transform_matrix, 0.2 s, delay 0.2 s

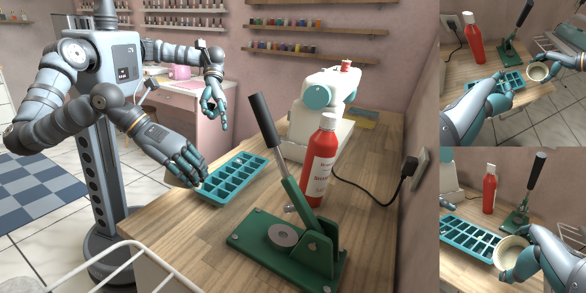R 501 -300 910, 18 34 -92, 97 -20 12, 83, tips 15 -1 124, 21 96 125, 4 96 125, -13 94 122, -28 93 108. L 446 -115 963, -41 -53 -74, -90 36 25, 0, tips 32 -83 87, 27 -144 96, 5 -40 64, -9 -37 59, -21 -38 54. Camera 726 -722 1208, -29 85 -45, 94 34 4
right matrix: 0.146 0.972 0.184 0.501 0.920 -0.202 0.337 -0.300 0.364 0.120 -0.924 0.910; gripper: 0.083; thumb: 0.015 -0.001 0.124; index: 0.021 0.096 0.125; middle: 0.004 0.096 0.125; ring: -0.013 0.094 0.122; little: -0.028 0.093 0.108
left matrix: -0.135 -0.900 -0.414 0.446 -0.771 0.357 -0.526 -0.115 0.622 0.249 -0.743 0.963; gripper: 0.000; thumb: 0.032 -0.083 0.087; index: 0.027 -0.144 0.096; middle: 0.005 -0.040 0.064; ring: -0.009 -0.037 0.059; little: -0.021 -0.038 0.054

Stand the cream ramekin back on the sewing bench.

right matrix: 0.314 0.904 0.291 0.487 0.776 -0.421 0.469 -0.314 0.547 0.079 -0.834 0.898; gripper: 0.068; thumb: 0.016 0.045 0.119; index: 0.020 0.069 0.125; middle: 0.004 0.082 0.124; ring: -0.012 0.088 0.122
left matrix: -0.135 -0.900 -0.414 0.446 -0.772 0.357 -0.526 -0.115 0.622 0.248 -0.743 0.963; little: -0.021 -0.038 0.055
